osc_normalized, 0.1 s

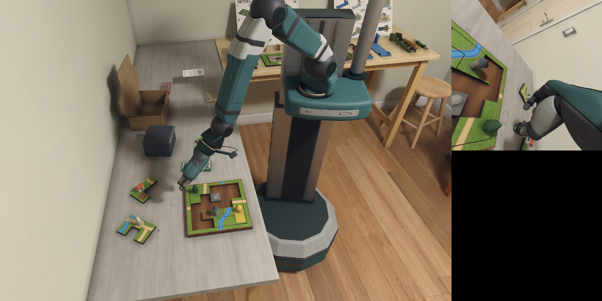R 419 -439 90, -9 -44 -89, 93 -37 9, 19, tips 15 23 124, 15 71 126, 6 43 74. Base. Camera 1085 -210 863, -73 -10 -67, -11 99 -3

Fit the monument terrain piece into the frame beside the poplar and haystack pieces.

[0.107, -0.123, 0.000, -0.040, -0.023, 0.007, 0.60, 0.000, 0.000, 0.000, 0.000, 0.000, 0.000, 0.000, 0.000, 0.000, 0.000, 0.000, 0.000]
